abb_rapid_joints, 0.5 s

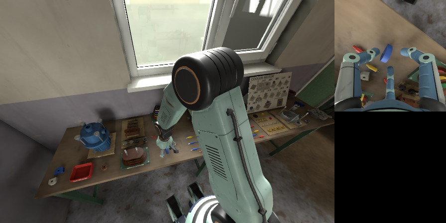R joints -7 22 128 -5 19 -66, 348 48 751, 1 0 -100, 21 98 0, 54, tips 0 -36 147, 30 18 147, -30 18 146. Torso joints 177. Base. Head -26 46. Camera 51 175 1428, 63 -30 -72, -44 -90 0
MoveAbsJ [-7.3,22.4,127.5,-5.1,18.9,-66.1], vmax, fine, tool0;
g_MoveTo 54.4;
Set_thumb [0.0,-35.7,146.8];
Set_index [30.1,17.7,146.7];
Set_middle [-30.2,17.7,146.5];
Set_torso [177.4];
Set_base [0.0,0.0,0.0];
Set_head [-25.9,45.8];

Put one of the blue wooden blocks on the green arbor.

MoveAbsJ [-10.0,21.7,126.3,-6.0,21.0,-62.4], vmax, fine, tool0;
g_MoveTo 54.6;
Set_thumb [0.0,-35.6,146.5];
Set_index [29.8,17.4,146.7];
Set_middle [-30.2,17.8,146.5];
Set_base [-0.1,0.1,0.0];
